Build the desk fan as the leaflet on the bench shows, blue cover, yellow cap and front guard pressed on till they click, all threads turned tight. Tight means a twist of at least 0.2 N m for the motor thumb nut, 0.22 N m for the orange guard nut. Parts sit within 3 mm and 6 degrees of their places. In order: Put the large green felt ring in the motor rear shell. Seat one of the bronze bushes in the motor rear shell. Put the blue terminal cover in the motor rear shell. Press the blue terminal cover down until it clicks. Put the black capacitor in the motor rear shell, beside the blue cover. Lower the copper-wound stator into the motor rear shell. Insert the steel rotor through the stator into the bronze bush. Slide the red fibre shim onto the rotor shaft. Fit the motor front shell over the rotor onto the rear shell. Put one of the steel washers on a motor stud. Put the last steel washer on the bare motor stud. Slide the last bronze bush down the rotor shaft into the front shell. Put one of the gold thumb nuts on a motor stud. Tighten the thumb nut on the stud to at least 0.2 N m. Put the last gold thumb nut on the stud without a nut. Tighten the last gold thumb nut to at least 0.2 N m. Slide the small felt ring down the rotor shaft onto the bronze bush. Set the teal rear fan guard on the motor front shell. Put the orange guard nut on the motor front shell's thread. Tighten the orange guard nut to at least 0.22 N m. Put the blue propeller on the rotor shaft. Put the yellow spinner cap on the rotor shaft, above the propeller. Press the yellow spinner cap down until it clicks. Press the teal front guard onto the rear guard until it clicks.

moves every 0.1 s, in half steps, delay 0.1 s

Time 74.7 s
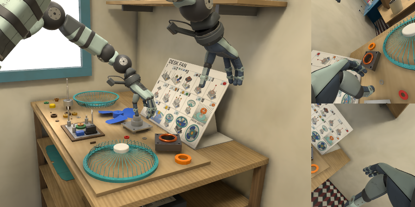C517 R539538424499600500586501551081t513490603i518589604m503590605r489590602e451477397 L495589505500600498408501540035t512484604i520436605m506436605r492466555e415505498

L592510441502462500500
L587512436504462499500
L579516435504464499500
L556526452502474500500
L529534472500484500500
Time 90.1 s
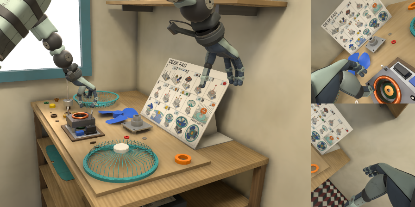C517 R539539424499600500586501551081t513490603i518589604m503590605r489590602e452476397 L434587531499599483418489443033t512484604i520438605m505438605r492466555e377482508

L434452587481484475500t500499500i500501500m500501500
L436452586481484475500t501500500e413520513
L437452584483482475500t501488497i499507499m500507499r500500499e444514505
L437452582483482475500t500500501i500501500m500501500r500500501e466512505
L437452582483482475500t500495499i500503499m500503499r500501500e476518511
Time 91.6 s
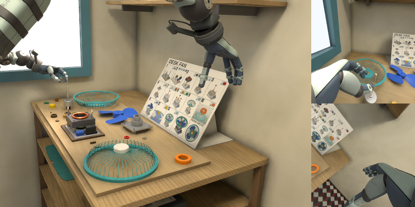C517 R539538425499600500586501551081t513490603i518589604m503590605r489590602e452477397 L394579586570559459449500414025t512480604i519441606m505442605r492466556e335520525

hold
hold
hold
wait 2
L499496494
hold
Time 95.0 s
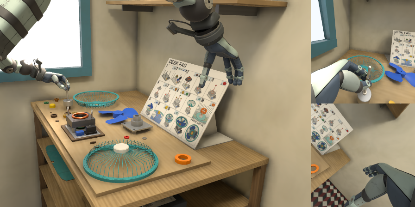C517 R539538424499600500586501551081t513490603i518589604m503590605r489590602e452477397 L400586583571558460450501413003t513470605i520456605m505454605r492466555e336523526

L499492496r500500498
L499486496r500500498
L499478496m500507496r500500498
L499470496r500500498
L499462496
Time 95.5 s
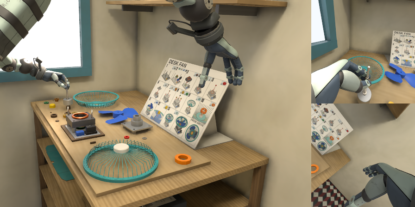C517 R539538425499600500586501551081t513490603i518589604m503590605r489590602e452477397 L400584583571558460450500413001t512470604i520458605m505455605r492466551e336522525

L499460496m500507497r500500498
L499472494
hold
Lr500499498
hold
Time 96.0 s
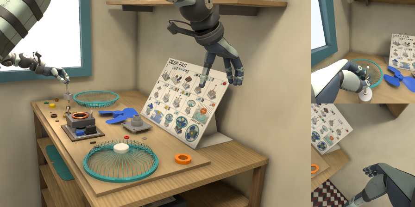C517 R539538424499600500586501551081t513490603i518589604m503590605r489590602e452477397 L400578583571558460450501413001t512470604i520458605m505454605r492466549e337517525

L501494494
L510490478500510500500
L522484459500522500500r500499499
L532480445500530500500
L538478435500534498500
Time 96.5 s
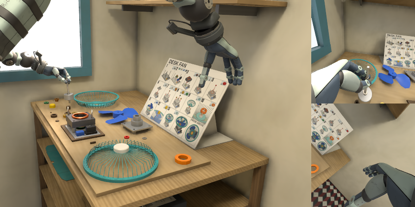C517 R539538424499600500586501551081t513490603i518589604m503590605r489590602e452477397 L403577577566558452442500419001t512470604i520458605m505454605r492464547e338516525

L541478429500536498500
L539478429500538500500
L539476429500538500500
L541476429500538500500
L541478429500538500500
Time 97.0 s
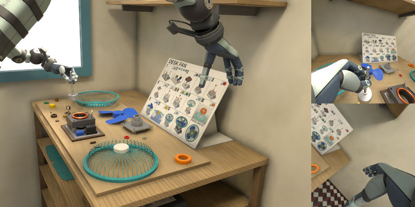C517 R539538424499600500586501551081t513490603i518589604m503590605r489590602e452477397 L414572559547557433418500443001t512470604i520458605m505454605r492464547e343512525

L541478431500538500500
L541478429500538498500
L541478429500536498500
L538482427500536500500
L538490425500536500500
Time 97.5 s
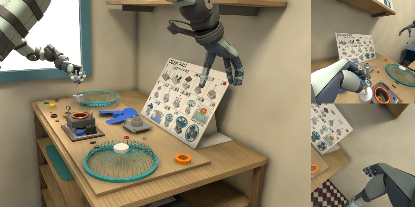C517 R539538424499600500586501551081t513490603i518589604m503590605r489590602e452477397 L424567541522557421404501474001t512470604i520458605m505454605r492464547e352509526

L531508429500536500500
L522522436500532500500
L511530451500520500500
L503530465
L498518480
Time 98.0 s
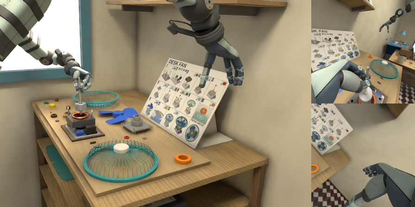C517 R539539424499600500586501551081t513490603i518589604m503590605r489590602e452477397 L430572525501557418400500499001t512470604i520458605m505454605r492464547e363510527

hold
hold
hold
hold
hold
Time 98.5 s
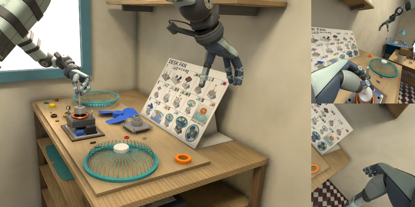C517 R539538424499600500586501551081t513490603i518589604m503590605r489590602e452477397 L430574524501557418400500499001t512470604i520458605m505454605r492464547e364510527

L499500496
L499502494
L499504494
L499504496
L499506496
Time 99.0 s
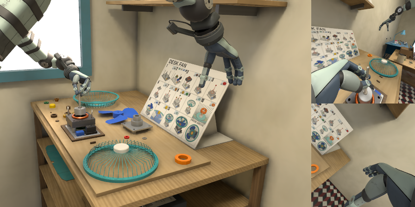C517 R539538424499600500586501551081t513490603i518589604m503590605r489590602e452477397 L430575523501557418400500499001t512470604i520458605m505454605r492464547e364510527

L499508496t503484494
L500510490
L501510485
L501510484
L501508485
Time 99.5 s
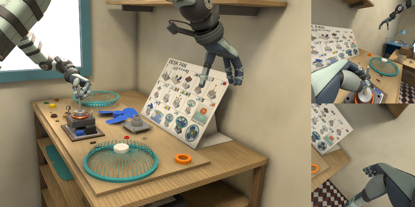C517 R539538424499600500586501551081t513490603i518589604m503590605r489590602e452477397 L430578522501557418400500499001t513470604i520458605m505455605r492464547e366511527

L500504490
L501502494
hold
L499496496
hold
hold
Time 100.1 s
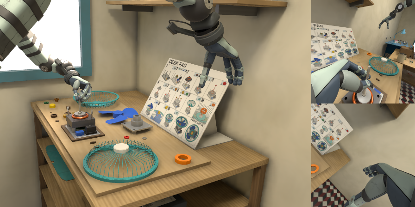C517 R539538424499600500586501551081t513490603i518589604m503590605r489590602e452477397 L431580521501557418400500499001t513470604i520457605m505455605r492464547e367511527

L498496492t503484494i497508497
L496496491
L496498493
L497502495
L499504496
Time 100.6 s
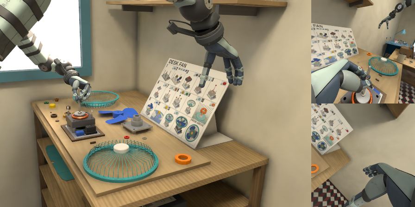C517 R539538424499600500586501551081t513490603i518589604m503590605r489590602e452477397 L430580520501557418400501499000t513468604i519459605m505455605r492464547e367511527

L497506496t501489495m500504498
Lt501489496
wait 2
Li499507497m499504499
Lm499503499
Lt501497498i500500499m500497500r500501502
Lt500508501i500490501m500488502r500502505
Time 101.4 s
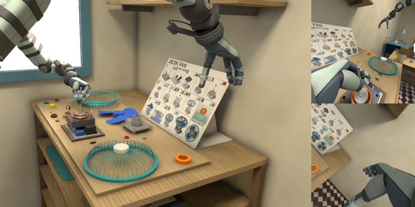C517 R539538424499600500586501551081t513490603i518589604m503590605r489590602e452477397 L430581520501557418400500499000t513464603i520459605m505459604r492464547e367511527

Lt500515502i501484501m500484502r500502506
Li500486500r500502506
Lr500500504
hold
hold
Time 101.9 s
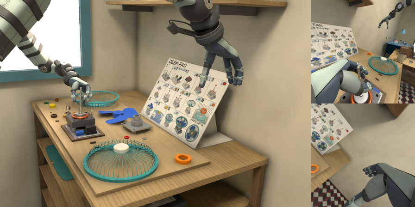C517 R539538424499600500586501551081t513490603i518589604m503590605r489590602e452477397 L430581520501557418400500499023t513478605i520443605m505443606r492467555e367511527

hold
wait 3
L498488500t499499499i500501500m500501499
L499480504496500501500
L500482512488500502500m500501500
L500492518480500504500
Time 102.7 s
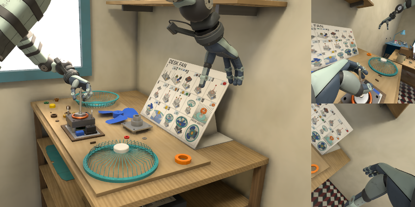C517 R539538424499600500586501551081t513490603i518589604m503590605r489590602e452477397 L430579521501555417400500499022t512478604i520443605m505443605r492466555e366511527

L498500519480500504500
L497506515486500503500
L499512506492500502500
L500514500
L499508496
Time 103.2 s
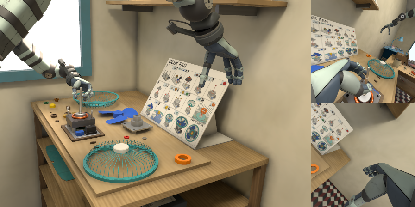C517 R539538425499600500586501551081t513490603i518589604m503590605r489590602e452477397 L430580525499544410400497500022t512478604i520443605m505444605r492466555e362524530

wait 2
L499498496
Lt500498500i500503500m500504500
Lt500496500i500504500m500505500
Li500504500m500505500
Lt500497500i500504500m500505500
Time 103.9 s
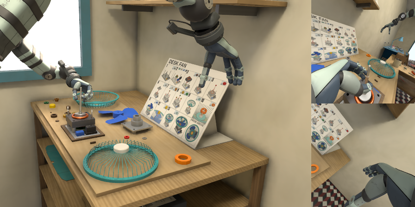C517 R539538424499600500586501551081t513490603i518589604m503590605r489590602e452477397 L430581525499544410400497500017t512476604i520445605m505447605r492466555e363526530

Lt500497500i500504500m500505500
Lt500497500i500505500m500505500
Lt500497500i500505500m500506499
Lt500497500i500505500m500506499
Lt500501500i500505500m500500499
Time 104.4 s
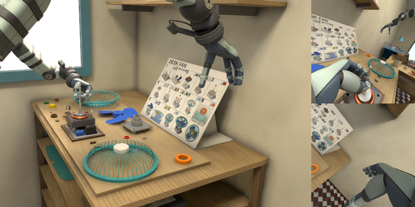C517 R539538424499600500586501551081t513490603i518589604m503590605r489590602e452477397 L430581525499544410400497500006t513472604i520452605m505454606r492466555e363526530

Lt500499500m500501499
Lt501493498i499502499m500503499r500500499
Lt501487496i498504498m500506498r500500497
L497496496
L499492496i499505498m499506498r500500498
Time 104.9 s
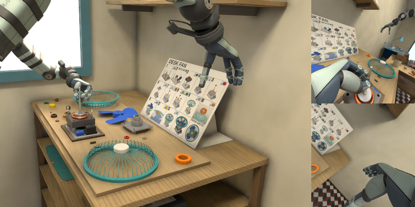C517 R539538424499600500586501551081t513490603i518589604m503590605r489590602e452477397 L430581525499544410400497500002t513471604i520455605m505456605r492466554e363526530

L499488496m499506497r500500498
L499484496r500500498
L497484496t502487495i498506497m500507496r500500498
Lt503485495i498507497r500500498
L499494496m499508496r500500498
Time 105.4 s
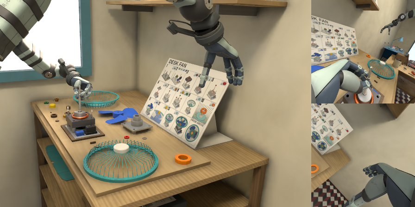C517 R539538424499600500586501551081t513490603i518589604m503590605r489590602e452477397 L430579525499544410400497500002t512470604i520455605m505456605r492466551e362524530

Lr500499498
hold
L496496493
L495496487r500499499
L495500487
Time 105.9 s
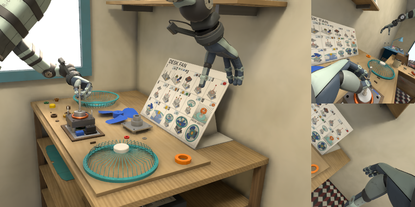C517 R539538424499600500586501551081t513490603i518589604m503590605r489590602e452477397 L430579525499544410400497500001t511470604i520455605m504456605r492465548e362524530

L496508491
L497512495
L499508496
L499502496
L497502496
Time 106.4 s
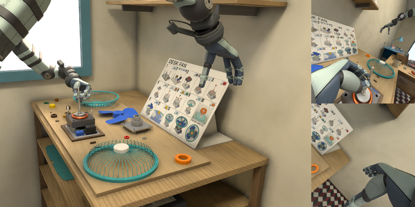C517 R539538424499600500586501551081t513490603i518589604m503590605r489590602e452477397 L430580524499544410400498500001t512470604i520455605m504456605r492464547e363524530

hold
hold
L495500493
L494500489
L495500487
L498500488
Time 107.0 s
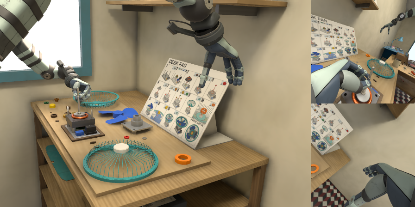C517 R539539424499600500586501551081t513490603i518589604m503590605r489590602e452477397 L429581523499544410400498500001t512470604i520455605m504456605r492464547e362523530

L500500490
L504500491
L505500493
L505500493
hold
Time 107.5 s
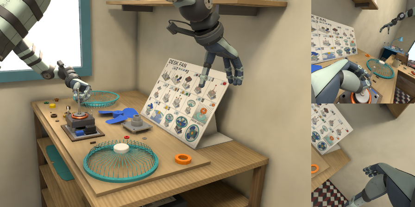C517 R539538424499600500586501551081t513490603i518589604m503590605r489590602e452477397 L430581522499544410400498500001t512470604i520455605m504456605r492464547e363522530

L501498496
hold
hold
L491498498
L485498499
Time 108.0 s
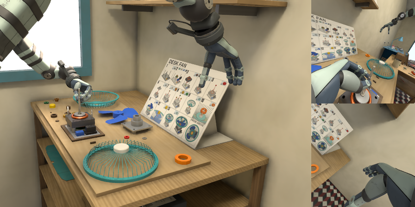C517 R539538424499600500586501551081t513490603i518589604m503590605r489590602e452477397 L431581522499544410400497500001t513470604i520455605m504457605r492464547e364522530

L489498496t501486495m500509495r500499499
L496498493
L504498489t501495498i499504499m501502499
L508496488t501499500i500502500m501499501r500501502
L508496490r500501503
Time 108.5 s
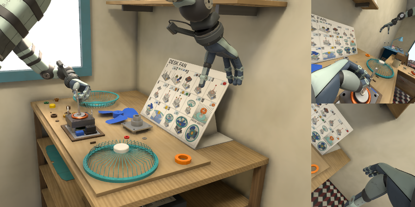C517 R539538425499600500586501551081t513490603i518589604m503590605r489590602e452477397 L430581522499544410400497499000t513465603i519457605m505460603r492463547e363522530

L509498494t500498500m500501500r500501503
L508498498t501496499r500501502
L506498501i499503499m500502499
L502496502t501494498
L499496504m500503499
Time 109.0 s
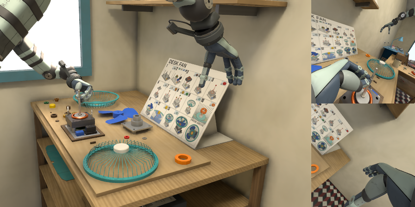C517 R539538424499600500586501551081t513490603i518589604m503590605r489590602e452477397 L432581522499544410400497500000t513466603i519458605m505460604r492465550e364523530

L495498505t500496499m500502499
L493500504t500495499m500503499
L494498499t500494498i499504499
Lt501492497i499505498m499504498r500500499
Lt501491497i499506498r500499499
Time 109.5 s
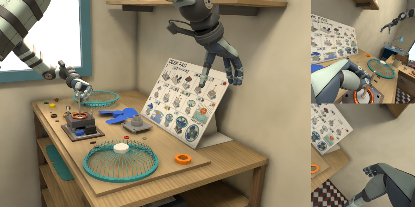C517 R539538424499600500586501551081t513490603i518589604m503590605r489590602e452477397 L431581524499544410400497500000t513465604i519458605m506460605r492465550e363525530

Lt501490496r500499499
Lt500494497i499503498m500501498
Lt500504500i501494500m501492500r500501503
Lt499513501i501486501m500484501r500501505
Lt499514501i501486500m500484501
Lt500511501i500490500r500501504
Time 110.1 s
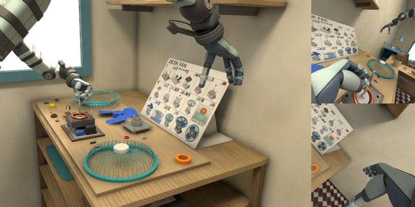C517 R539538424499600500586501551081t513490603i518589604m503590605r489590602e452477397 L431581524499544410400497500003t513468603i520453605m505453604r492465552e363524530

hold
Li499498500
hold
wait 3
Lt500505501i500494501m500505497
Lt500515502i498483502m499516486
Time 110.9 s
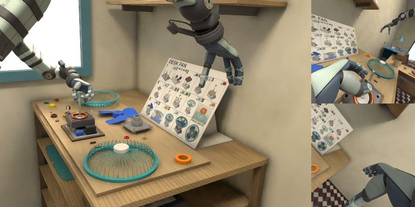C517 R539538424499600500586501551081t513490603i518589604m503590605r489590602e452477397 L431581524499544410400497500024t513479604i520442605m505442605r492466556e363524530

Lt500525500i495474500m499520471
Lt500526498i494476497m500514464
Lm501504476
Lm501501490
Li499497499m500500495
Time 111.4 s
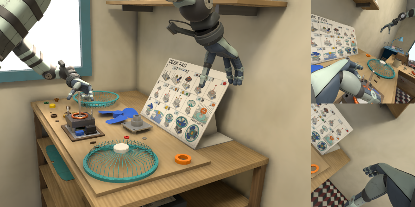C517 R539538424499600500586501551081t513490603i518589604m503590605r489590602e452477397 L431581524499544410400497500056t513508604i514414605m505463567r492466556e363524530

hold
Lm500500498
hold
L498494502504502497500t500494501i500503501
L500486518511510494500t500491499i500506501
